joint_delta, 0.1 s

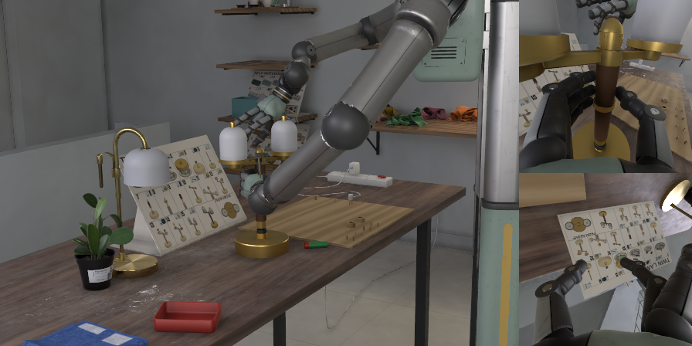R joints 59 66 -79 116 -42 -32 51, 572 -267 275, 57 16 -81, 25 90 36, 50, tips 0 -37 145, 23 103 129, 0 30 147, -23 103 129. L joints 37 32 -83 72 3 43 132, 512 -41 201, 18 -98 -1, -98 -18 1, 26, tips 0 23 145, 23 -21 147, 0 -22 147, -23 -26 147. Torso joints 898. Base. Camera 195 1964 653, 15 -97 -21, -99 -15 -2

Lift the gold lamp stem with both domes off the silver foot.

R517519453491469542364495t500504499i500501500m500499500r500500501 L500500500501500500500484t500494497i500505498m500504498r500506498 B500500500
